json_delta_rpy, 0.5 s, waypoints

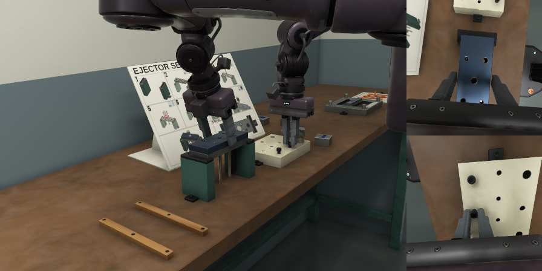R 463 -258 51, 0 1 -100, 100 1 0, 12. L 508 -4 118, 0 -33 -94, -100 0 0, 61. Base. Camera -15 655 375, 63 -72 -29, -76 -65 -4

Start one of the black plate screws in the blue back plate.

{"right": {"position": {"x": 0.6, "y": -0.3, "z": 14.9}, "rotation": {"roll": -0.2, "pitch": -0.3, "yaw": 3.5}, "grip": 0.00}, "left": {"position": {"x": -0.1, "y": 1.7, "z": 15.5}, "rotation": {"roll": 0.1, "pitch": 0.0, "yaw": 0.0}, "grip": 0.68}, "base": {"forward": 0.0, "left": -0.1, "turn_left": 0.0}}
